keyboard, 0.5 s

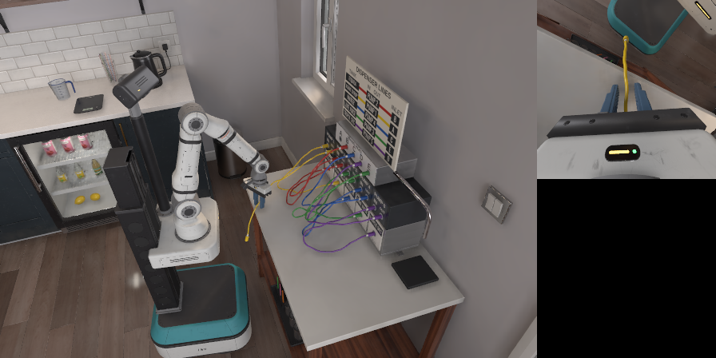R -113 1198 1309, -7 99 -8, -73 0 68, 28. Base. Camera 1997, -4 63 78, 100 6 0

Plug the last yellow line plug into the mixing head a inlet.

> f2 x28
